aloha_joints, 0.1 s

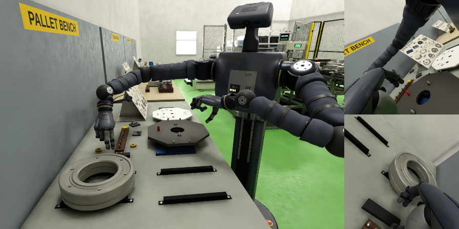R joints 79 62 -88 76 112 -53 -45, 600 -363 71, 0 0 -100, 66 75 0, 44, tips 15 18 124, 24 76 126, 6 76 126, -10 40 66, -21 39 59. L joints 57 32 -73 134 63 -35 5, 292 -111 171, -2 -57 -82, 1 82 -57, 73, tips 15 -3 124, 23 -90 125, 6 -91 125, -10 -40 66, -22 -39 60. Torso joints 691. Base. Camera 1060 313 463, -75 -57 -32, -61 80 0
[0.993, 0.565, -1.279, 2.340, 1.103, -0.616, 0.089, 0.76, 0.015, -0.003, 0.124, 0.023, -0.090, 0.125, 0.006, -0.091, 0.125, -0.010, -0.040, 0.066, -0.022, -0.039, 0.060, 1.386, 1.083, -1.528, 1.329, 1.958, -0.927, -0.781, 0.46, 0.015, 0.018, 0.124, 0.024, 0.076, 0.126, 0.006, 0.076, 0.126, -0.010, 0.040, 0.066, -0.021, 0.039, 0.059, 0.691, 0.000, 0.000, 0.000]

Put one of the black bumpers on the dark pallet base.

[0.993, 0.565, -1.279, 2.340, 1.104, -0.615, 0.089, 0.76, 0.015, -0.003, 0.124, 0.023, -0.091, 0.125, 0.006, -0.091, 0.125, -0.010, -0.040, 0.066, -0.021, -0.039, 0.059, 1.380, 1.079, -1.525, 1.319, 1.959, -0.924, -0.789, 0.46, 0.015, 0.018, 0.124, 0.024, 0.076, 0.126, 0.006, 0.076, 0.126, -0.010, 0.041, 0.065, -0.021, 0.039, 0.059, 0.691, 0.000, 0.000, 0.000]
